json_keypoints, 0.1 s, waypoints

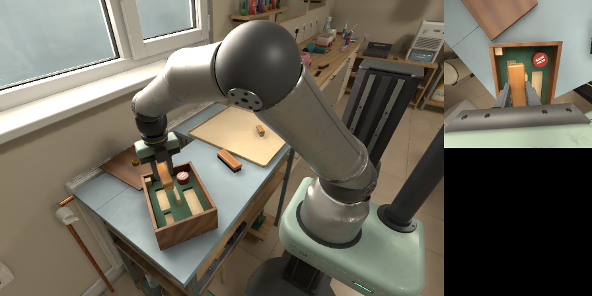R 195 -454 150, -1 0 -100, -89 46 1, 31. Base. Camera 515 -13 625, -66 -46 -60, -57 82 -1
{"arm": {"points": [195.9, -454.0, 270.1, 217.7, -465.2, 149.9, 172.3, -442.1, 150.3]}, "base": [0.0, 0.0, 0.000]}

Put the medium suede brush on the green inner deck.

{"arm": {"points": [208.9, -455.9, 263.5, 226.9, -466.2, 143.5, 191.0, -445.5, 143.5]}, "base": [-0.5, 0.0, 0.000]}
